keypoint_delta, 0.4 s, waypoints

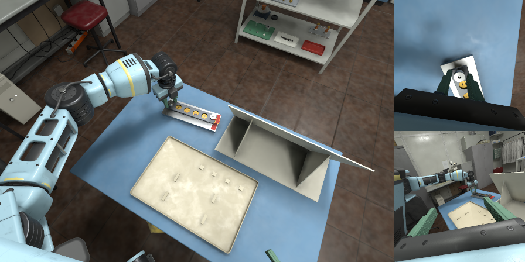R 107 494 -59, -52 7 85, 85 4 52, 110. L -108 725 526, 0 100 0, 80 0 60, 34. Base. Camera 783, 1 88 47, 100 -1 0

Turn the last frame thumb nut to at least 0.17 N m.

L500501500473499480527499521
